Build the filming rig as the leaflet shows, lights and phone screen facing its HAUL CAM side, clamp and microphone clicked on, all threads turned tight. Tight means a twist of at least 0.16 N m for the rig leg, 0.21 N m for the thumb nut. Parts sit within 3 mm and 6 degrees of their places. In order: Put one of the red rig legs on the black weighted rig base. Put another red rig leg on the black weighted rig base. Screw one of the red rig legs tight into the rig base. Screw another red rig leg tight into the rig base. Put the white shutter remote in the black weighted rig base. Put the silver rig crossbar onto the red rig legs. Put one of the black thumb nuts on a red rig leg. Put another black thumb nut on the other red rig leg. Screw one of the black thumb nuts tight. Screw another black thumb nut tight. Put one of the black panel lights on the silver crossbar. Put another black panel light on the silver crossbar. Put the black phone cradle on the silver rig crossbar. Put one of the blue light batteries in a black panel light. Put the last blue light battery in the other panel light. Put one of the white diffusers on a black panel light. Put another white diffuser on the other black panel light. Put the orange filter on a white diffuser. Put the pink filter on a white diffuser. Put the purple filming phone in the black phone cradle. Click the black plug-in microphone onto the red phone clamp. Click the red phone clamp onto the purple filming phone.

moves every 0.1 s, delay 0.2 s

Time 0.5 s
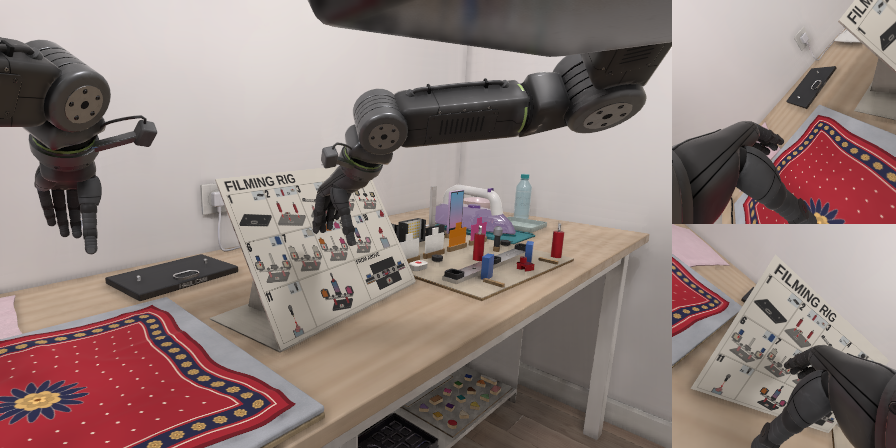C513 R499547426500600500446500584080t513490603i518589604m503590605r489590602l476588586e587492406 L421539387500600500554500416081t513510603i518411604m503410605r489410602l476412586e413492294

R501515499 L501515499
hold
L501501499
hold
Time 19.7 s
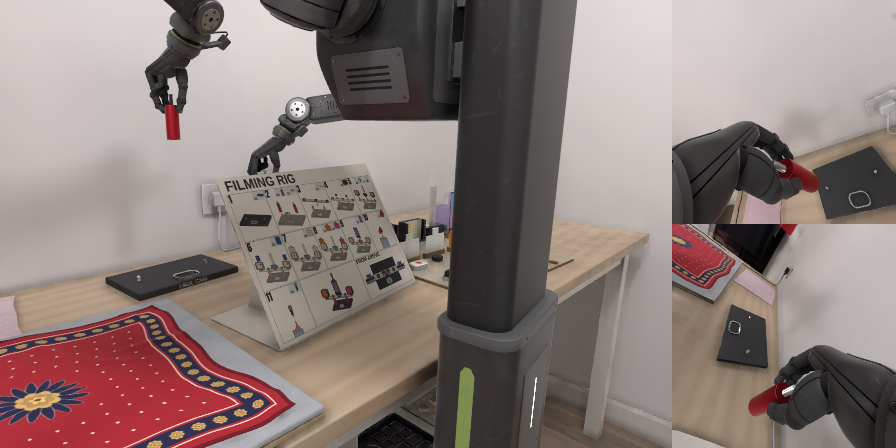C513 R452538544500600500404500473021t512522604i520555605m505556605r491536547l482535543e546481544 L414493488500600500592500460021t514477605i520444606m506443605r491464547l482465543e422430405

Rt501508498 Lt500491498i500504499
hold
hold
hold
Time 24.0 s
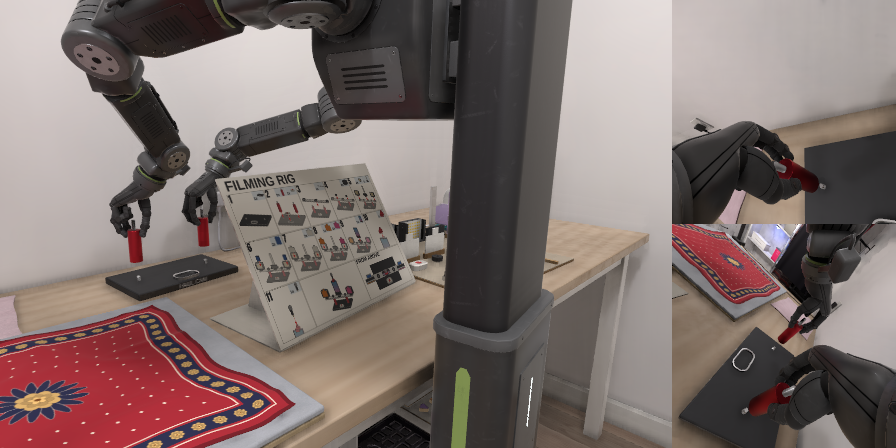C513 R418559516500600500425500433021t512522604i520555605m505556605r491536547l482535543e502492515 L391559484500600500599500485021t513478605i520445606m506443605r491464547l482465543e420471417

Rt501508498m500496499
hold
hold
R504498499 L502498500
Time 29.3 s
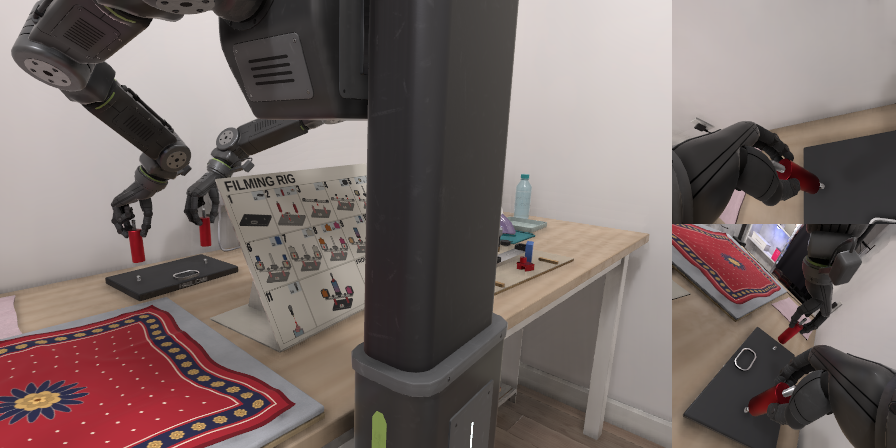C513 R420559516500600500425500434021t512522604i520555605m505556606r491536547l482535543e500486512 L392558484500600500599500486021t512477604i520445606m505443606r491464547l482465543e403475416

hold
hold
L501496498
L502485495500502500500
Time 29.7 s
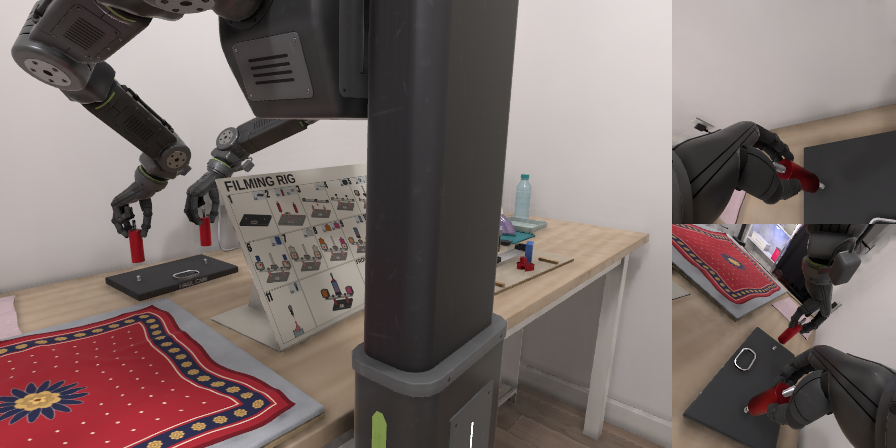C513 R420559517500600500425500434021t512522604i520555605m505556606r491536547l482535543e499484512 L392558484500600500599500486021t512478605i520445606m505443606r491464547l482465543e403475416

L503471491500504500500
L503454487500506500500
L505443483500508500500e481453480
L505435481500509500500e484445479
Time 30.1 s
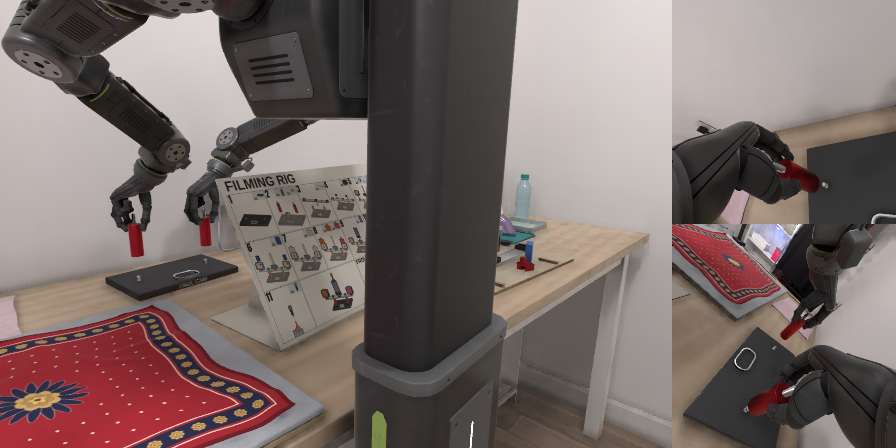C513 R420559517500600500425500434021t512522604i520555605m505556606r491536547l482535543e499484512 L392551482500600500598500482021t512478605i520445606m505443606r491464547l482465543e400470413

L506433480500509500500e488441478
L506431480499509500500e493438476
L506431480499509500500t501491498i499504499e496441473
L506431480499509500500e498447470
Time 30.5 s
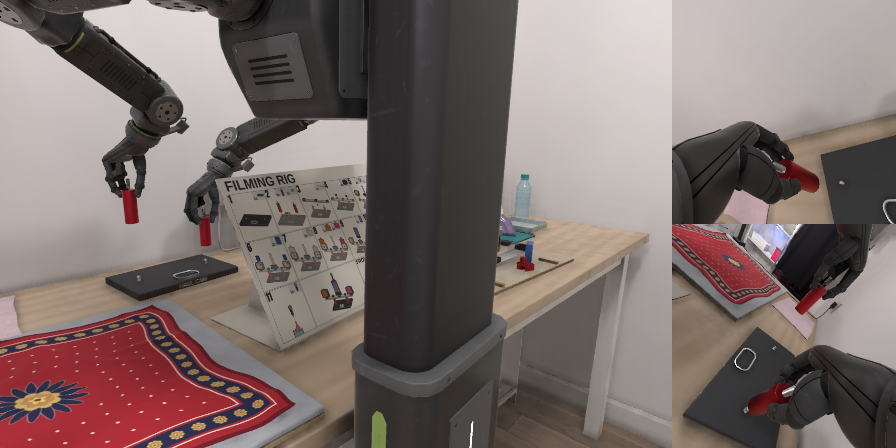C513 R420558516500600500425500434021t512522604i520555605m505556606r491536547l482535543e499484512 L394530477500600501596501472021t512478605i520445606m505443606r491464547l482465543e395451405

Rt501507499 L506431480499509499500e501450468
L506432480499509499500e506449468
L506434481500509499500e507454467
L506443484500508500500
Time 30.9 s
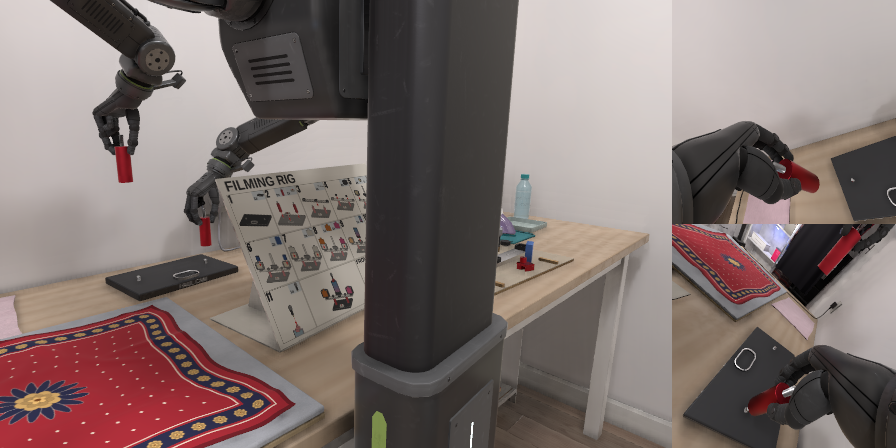C513 R419558516500600500425500434021t512522605i520555605m505556606r491536547l482535543e499484512 L396508470500600501593500463021t513478605i520445606m505443606r491464547l482465543e395433395

L505455487499506500500
L503472491
L501485495
L501494498
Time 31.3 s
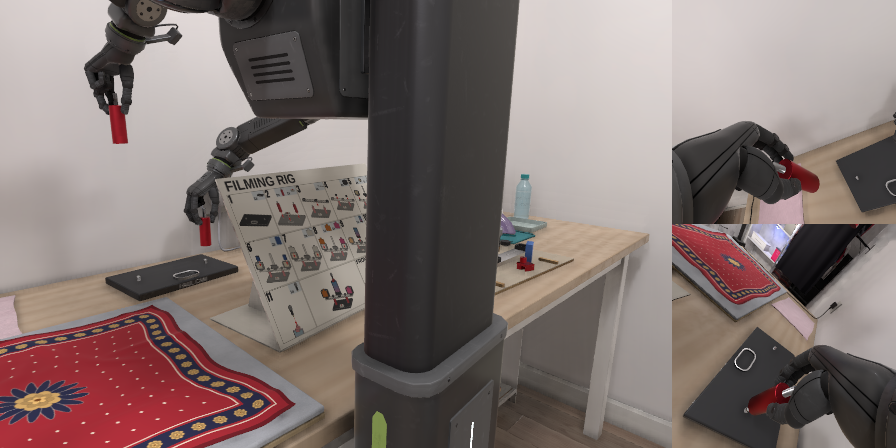C513 R420558516500600500425500434021t512522605i520555605m505556606r491536547l482535543e499484512 L397492466500600500590500456021t513478605i520445606m505443606r491464547l482465543e396424386

hold
hold
R500498500 L500513503500498500500
R499498501 L498528507500496500500
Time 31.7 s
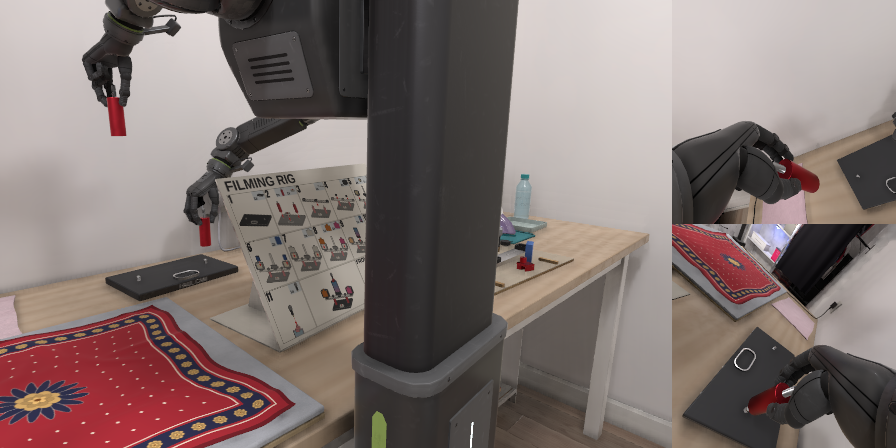C513 R419559516500600500425500434021t512522605i520555605m505556606r491536547l482535543e499484512 L397491466500600500590500455021t513478605i520445606m505443606r491464547l482465543e397423385

L496546512500494500500e497523528
R499499501 L495556515501493500500e498529534
L495562517501492500500e500534537
L496565517501491500500e501539538
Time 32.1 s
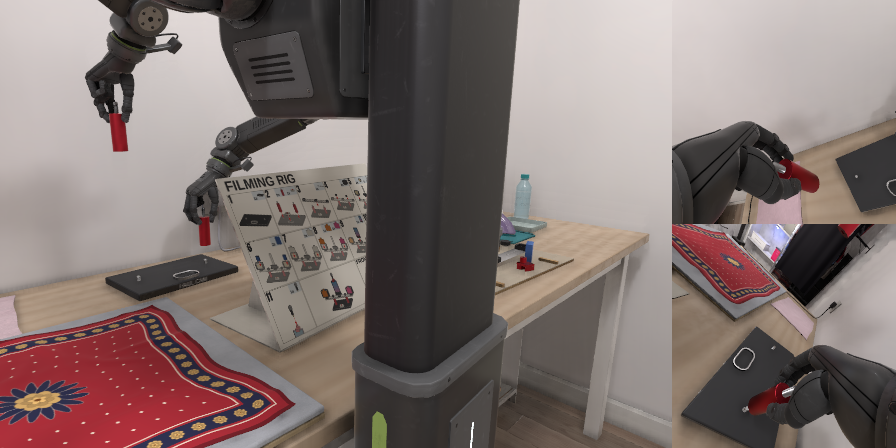C513 R419558517500600500425500434021t512522605i520555605m505556606r491536547l482535543e498485511 L395506470500600499592499462021t513478605i520445606m505443606r491464547l482465543e396429393

L496566517501491500500e503544538
L496567517501491501500e506547538
L495567517500491501500e509549536
L495567517501491501500e509557530
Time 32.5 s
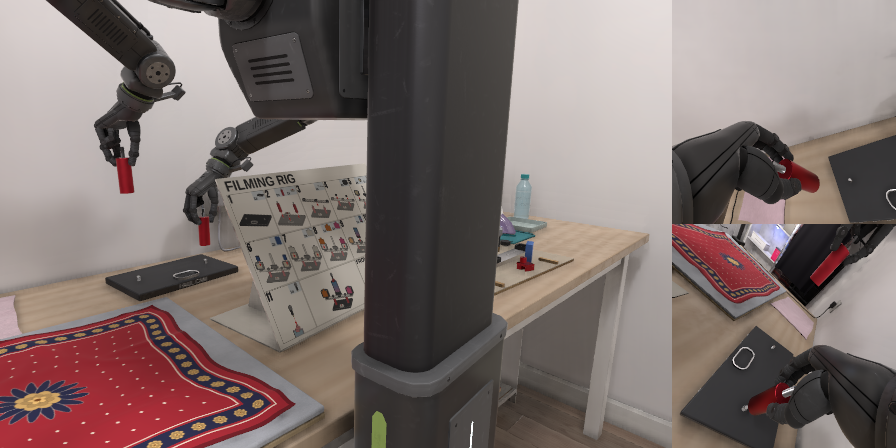C513 R419558517500600500425500434021t512522605i520555605m505556606r491536547l482535543e498485511 L394525475501600500595499470021t513478605i520445606m505443606r491464547l482465543e396442405

Re496501498 L495566517501491501500e510564525
L495564516501491500500e512570519
L496555513501493500500e514560515
L497543510501494500500
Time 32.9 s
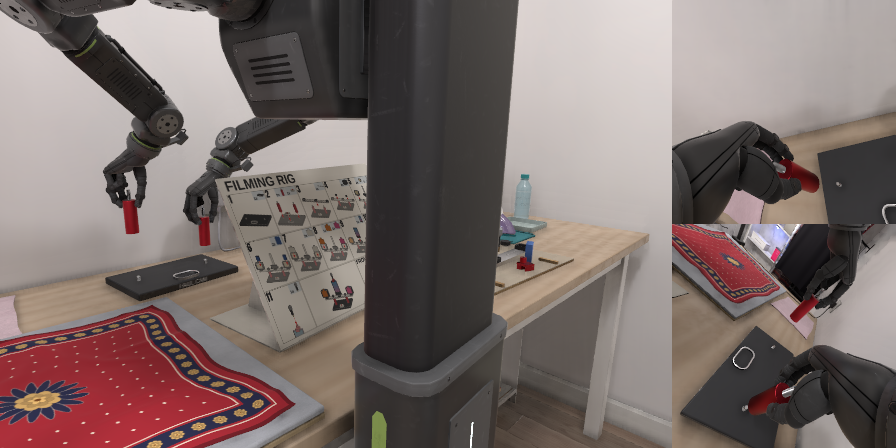C513 R419558517500600500425500434021t512522605i520555605m505556606r491536547l482535543e498485511 L392547482500600499598500480021t513478605i520445606m505443606r491464547l482465543e400461414

L498526505
L500513502501498501500
hold
hold
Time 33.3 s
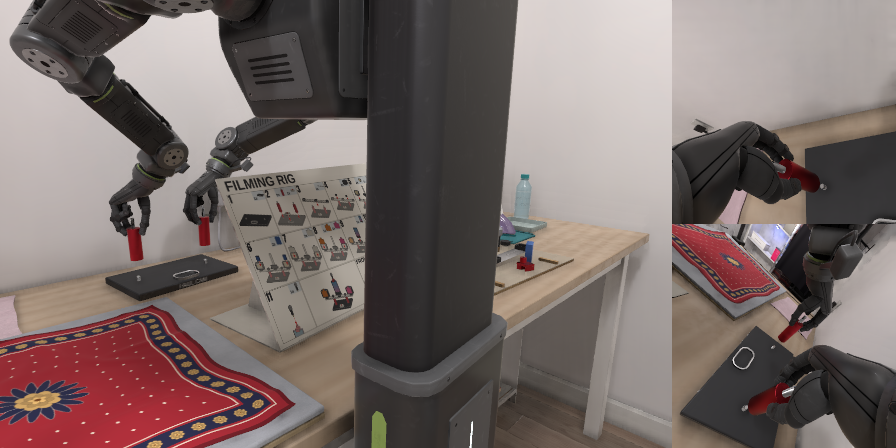C513 R419558517500600500425500434021t512522605i520555605m505556606r491536547l482535543e498484511 L391558484501600500599499485021t513478605i520445606m505443606r491464547l482465543e403473417

L500499499
hold
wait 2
R500499498 L500499498
hold
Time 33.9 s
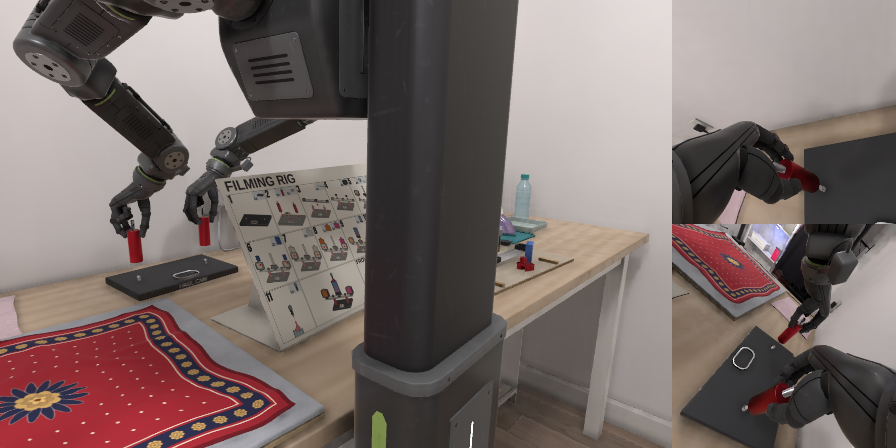C513 R419558517500600500425500434021t512522605i520555605m505556606r491536547l482535543e498484511 L391559485500600500599500485021t513478605i520445606m505443606r491464547l482465543e404473417

hold
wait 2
R501510496 L501510499
R501521495 L502520499
R502525495 L502525500e509526501
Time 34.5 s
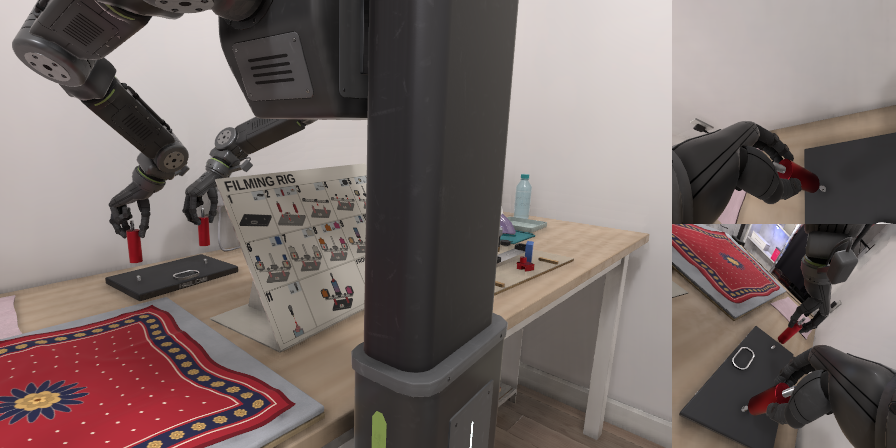C513 R419559517500600500425500434021t512522605i520555605m505556606r491536547l482535543e498485511 L391559484500600500599500485021t513478605i520445606m505443606r491464547l482465543e404474417

R502522496 L501521499e508524501
R502517496 L501516499e507520501
R501512496 L501512499
R501508496 L501508499
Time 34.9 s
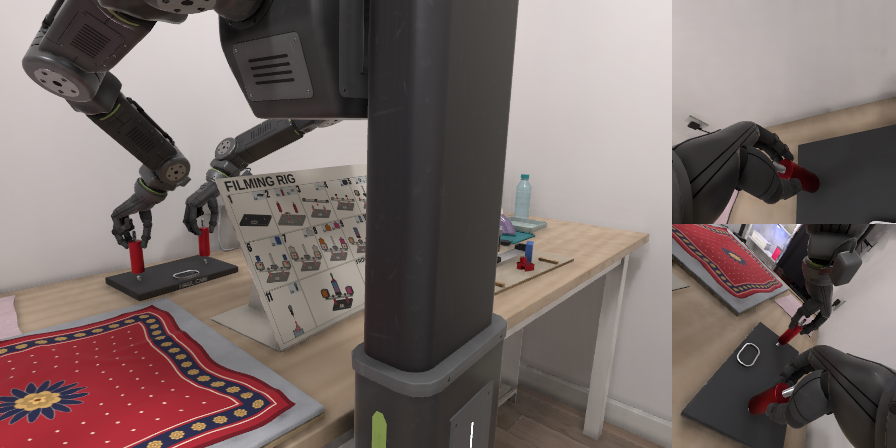C513 R419566516500600500425500434021t513522605i520555605m505556606r491536547l482535543e495490507 L391566485500600500599500485021t513478605i520445606m505443606r491464547l482465543e406481418

R501503498
Rt501509498i500498499
hold
hold
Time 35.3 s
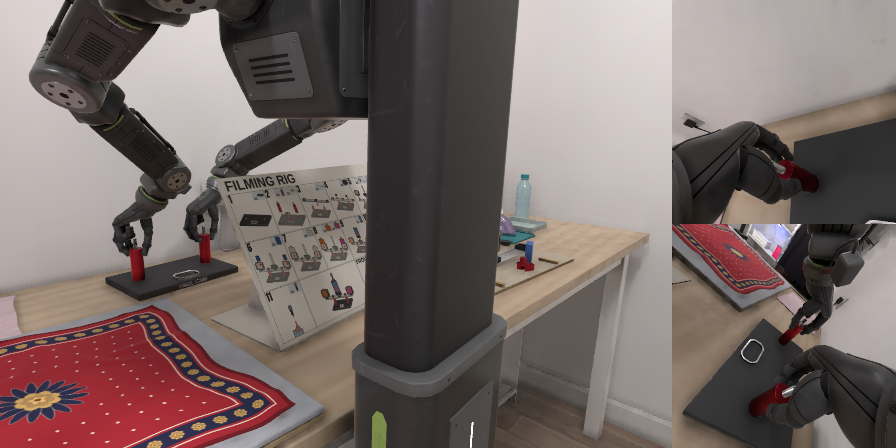C513 R419569516500600500425500434021t512521605i520554605m505556605r491536547l482535543e494492505 L391569485500600500599500485021t512478605i520445605m505444606r491464547l482465543e407483418

hold
Le503494506
Le505488511
hold
R501499498500500501500
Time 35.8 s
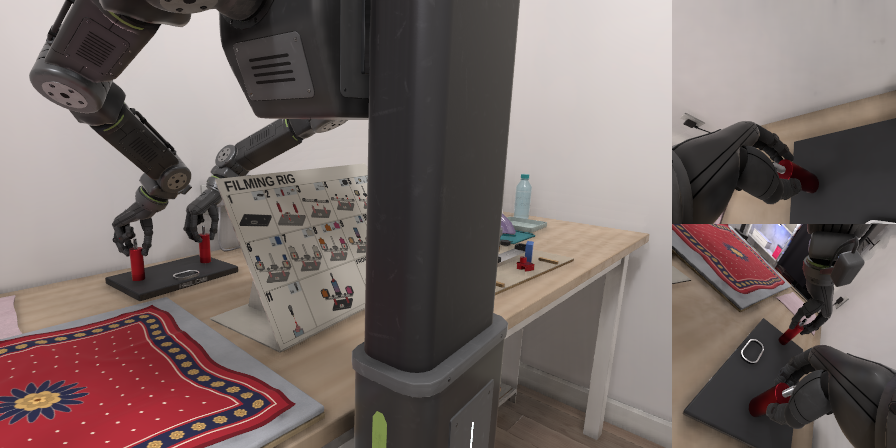C513 R419569516500600500425500434021t512521605i520554605m505556605r491536547l482535543e494492505 L391569485500600500599500485021t512478605i520445605m505444606r491464547l482465543e407481419

hold
hold
hold
hold
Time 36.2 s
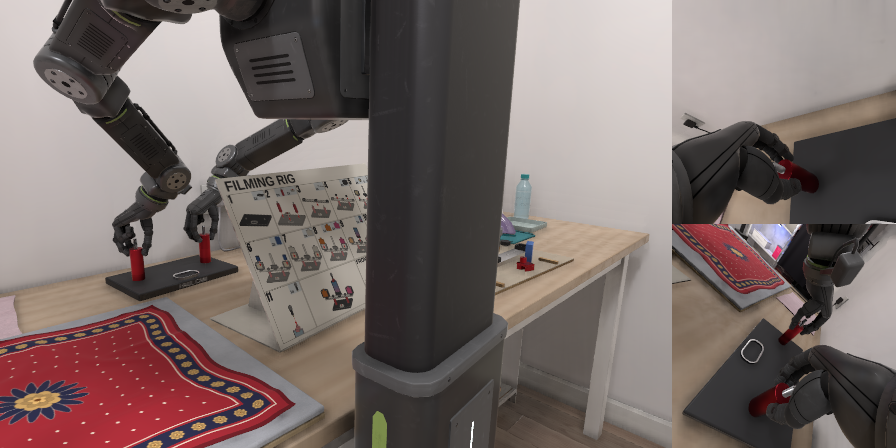C513 R419569516500600500425500434021t512521605i520554605m505556605r491536547l482535543e495492506 L391569485500600500599500485021t512478605i520446605m505444606r491464547l482465543e408479420

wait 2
R500500499501522499500e520502511 L501500499500522500500e487506482
R500500499501542499500 L501500499500542500500e475510465
R500499498500548501500 L500500499500547500500t500491497i499502499
R501499498499540502500 L500500499501540500500
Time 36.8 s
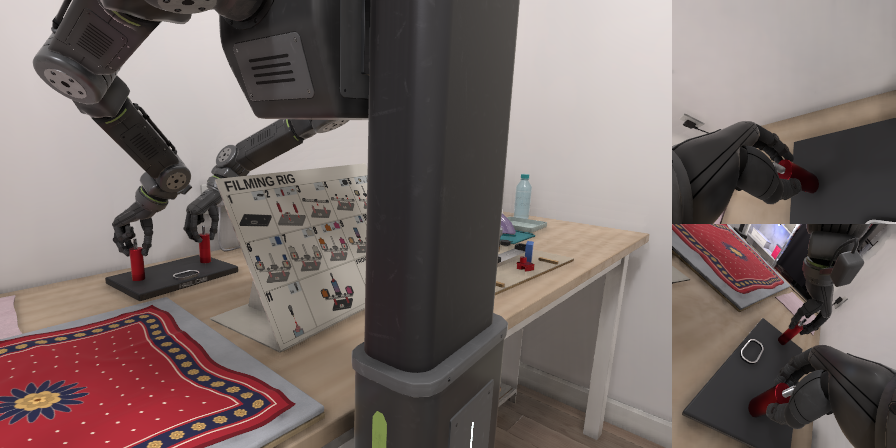C513 R419569516501600501419501442021t512522605i520555605m505556605r491536547l482535543e499491509 L391569485500600500597500475020t513478605i520446605m505444606r491464547l482465543e404480416

R500499498499531502500 L499500499501531500500
R501499498499526501500 L499499499501527500500
R501499498500524501500 L499499499501525500500
R502500497499525500500 L500499499500526500500
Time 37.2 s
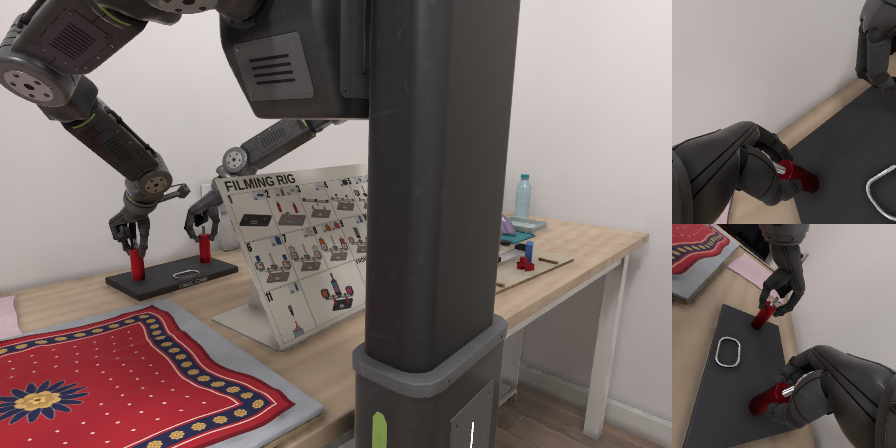C513 R419569516501600501401501484021t512522605i520555605m505556606r491536547l482535543e502484514 L391569485500600500576500435021t513479604i519446605m505444605r491464547l482465543e399480408

R501500497499529500500 L500499499500530500500e493497489
R501500497499535500500 L500499499500535500500t498490498
R501499499500539501500 L500500499500538500500e496495495
R501498501501535502500 L500499499501534500500e499492502
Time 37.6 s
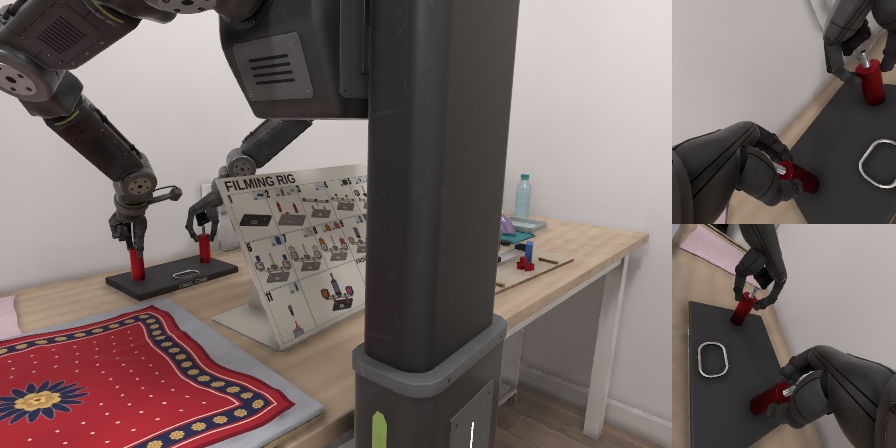C513 R419569515501600500401501513021t511523604i520555605m505558606r491536547l482535543e502481514 L391569485500600499553499415021t513479604i519446605m505445605r491464547l482465543e396479405

R501499502501528501500t503506499m499493498 L500500499501527499500e503488510
R501499501501521501500 L501500499501520499500
R501499501500517500500 L499499501501516501500e507488518
R502499500500515500500 L499499501501514501500t497490498i500501500m501503499e502502502
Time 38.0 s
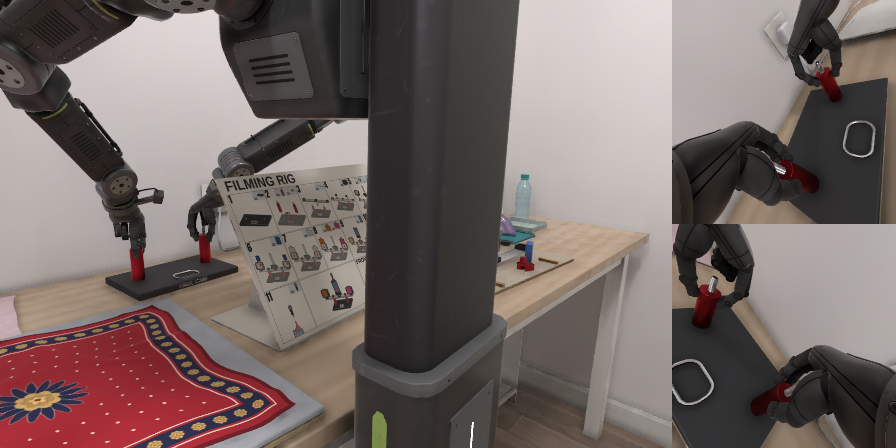C513 R419569515500600500412500548020t513524604i520555605m505558606r491536547l482535543e504488513 L392569484501600499519499402021t513479604i519446605m505445605r491464547l482465543e396475406

R501499500500515500500t499506499m500493498 L499499500501514501500
R501499500500515500500 L500499499500514500500t496488497
R501499500500515500500 L500499499500515500500
R502499500500515500500 L500499499501515500500
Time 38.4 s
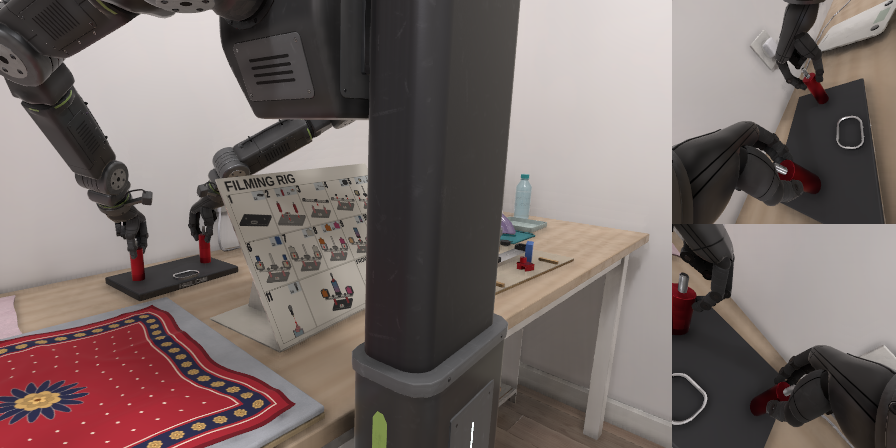C513 R418569515499600500422500562020t514524605i520556605m505558606r491536547l482535543e503490511 L391569485500600500503500400022t514481605i519446605m506446605r491464547l482465543e396477405

R502500500500517500500e490503494 L500499500501517500500m500502499
R502500500500529500500 L500498501500529500500e514540494
R502500500500542499500t499505498 L499499500500543500500t497490498
R502500500500540499500t500502499i500499500m500497499 L500499499501541499500t498495499m500501500
